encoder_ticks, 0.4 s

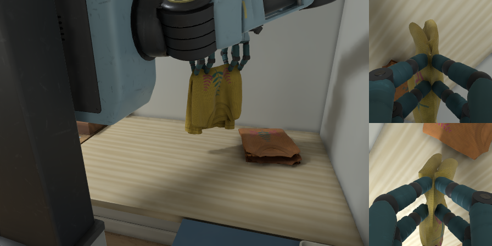R joints 114 49 -109 92 -75 82 -3, 526 -232 301, 8 7 -99, -72 -68 -11, 0, tips 19 -5 132, 19 12 131, -19 11 131, -19 -8 132. L joints 100 -17 -88 57 -87 97 118, 442 -143 301, 8 7 -99, 72 68 11, 1, tips 18 8 131, 19 -9 132, -19 -6 132, -19 9 132. Torso joints 760. Base. Camera -374 -390 465, 87 32 -38, 34 -94 -2
3341,2602,809,3095,1199,2986,2015,0,19,-5,132,19,12,131,-19,11,131,-19,-8,132,3186,1851,1051,2701,1058,3155,3392,1,18,8,131,19,-9,132,-19,-6,132,-19,9,132,760,0,0,2048

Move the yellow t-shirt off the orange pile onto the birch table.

3340,2602,809,3092,1200,2986,2011,0,18,26,109,19,-32,97,-19,-32,97,-19,34,95,3185,1848,1050,2694,1057,3155,3389,0,18,-23,110,19,35,95,-19,37,94,-19,-33,96,760,-16,-2,2096
